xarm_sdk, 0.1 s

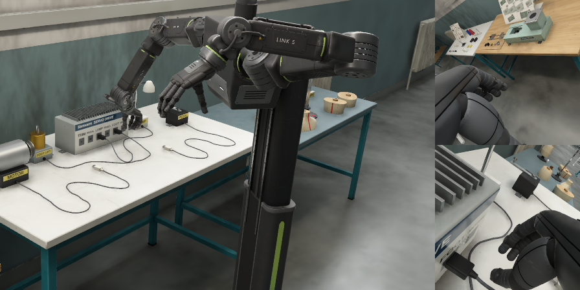R 239 -633 84, 10 -19 -98, -81 -59 3, 20, tips 13 24 105, 18 56 106, 3 56 105, -10 52 102, -23 53 92. L 369 432 525, 0 0 -100, -100 0 0, 81, tips 13 10 103, 18 -89 104, 3 -90 105, -11 -90 102, -24 -88 86. Base. Camera 762 1580 936, -36 -86 -37, -93 35 9
right.set_servo_cartesian([239.0, -632.9, 84.3, 178.0, -12.3, -53.3])
right.set_gripper_position(207)
right.move_thumb(12.8, 23.8, 104.6)
right.move_index(18.1, 56.1, 105.8)
right.move_middle(3.0, 56.0, 105.3)
right.move_ring(-10.4, 51.9, 102.3)
right.move_little(-23.0, 52.7, 92.2)
left.set_servo_cartesian([368.6, 431.7, 525.3, 179.9, -0.1, -90.0])
left.set_gripper_position(850)
left.move_thumb(12.6, 10.3, 103.3)
left.move_index(17.7, -89.0, 104.3)
left.move_middle(3.4, -89.5, 105.2)
left.move_ring(-10.6, -90.1, 102.1)
left.move_little(-23.7, -87.9, 85.7)
base.move(0.0, 0.0, 0.0)

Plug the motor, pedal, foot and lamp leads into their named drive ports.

right.set_servo_cartesian([186.8, -603.4, 81.1, 178.5, -11.8, -55.2])
right.set_gripper_position(345)
right.move_thumb(12.9, 16.7, 104.5)
right.move_index(18.1, 62.0, 105.8)
right.move_middle(3.0, 62.5, 105.3)
right.move_ring(-10.4, 61.3, 102.3)
right.move_little(-23.5, 63.5, 92.2)
left.set_servo_cartesian([369.0, 431.4, 525.4, 179.9, -0.1, -90.0])
base.move(0.1, -0.1, 0.0)
